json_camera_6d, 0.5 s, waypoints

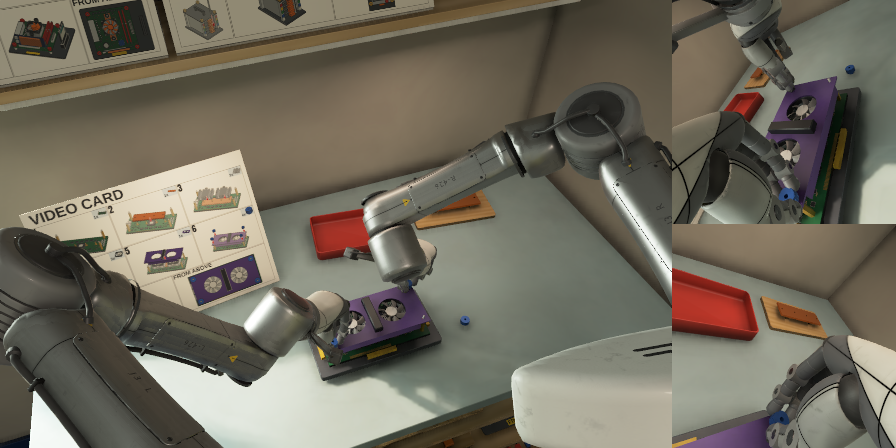R 142 117 1037, 4 70 72, 47 -64 60, 6, tips 17 39 133, 26 61 135, 7 62 134, -11 45 62. L -6 214 948, 4 70 72, -47 64 -60, 7, tips 17 -39 134, 25 -62 134, 6 -62 134, -11 -45 61. Base. Camera 1734, -3 -70 -72
{"right": {"position": [0.142, 0.117, 1.037], "rotation": [-0.882, -0.312, 0.353, 0.469, -0.644, 0.604], "gripper": 0.006, "thumb": [0.017, 0.039, 0.133], "index": [0.026, 0.061, 0.135], "middle": [0.007, 0.062, 0.134], "ring": [-0.011, 0.045, 0.062]}, "left": {"position": [-0.006, 0.214, 0.948], "rotation": [0.880, 0.314, -0.356, -0.473, 0.644, -0.602], "gripper": 0.007, "thumb": [0.017, -0.039, 0.134], "index": [0.025, -0.062, 0.134], "middle": [0.006, -0.062, 0.134], "ring": [-0.011, -0.045, 0.061]}, "base": [0.000, 0.000, 0.000]}

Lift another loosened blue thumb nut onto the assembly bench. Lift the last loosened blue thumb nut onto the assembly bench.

{"right": {"position": [0.145, 0.117, 1.037], "rotation": [-0.774, 0.469, -0.425, -0.632, -0.539, 0.557], "gripper": 0.000, "thumb": [0.017, 0.056, 0.126], "index": [0.024, 0.051, 0.131], "middle": [0.006, 0.054, 0.130], "ring": [-0.011, 0.046, 0.061]}, "left": {"position": [-0.003, 0.213, 0.949], "rotation": [0.775, -0.469, 0.423, 0.631, 0.542, -0.555], "gripper": 0.000, "thumb": [0.017, -0.064, 0.123], "index": [0.023, -0.052, 0.131], "middle": [0.006, -0.054, 0.130], "ring": [-0.011, -0.046, 0.060]}, "base": [0.000, 0.000, 0.000]}
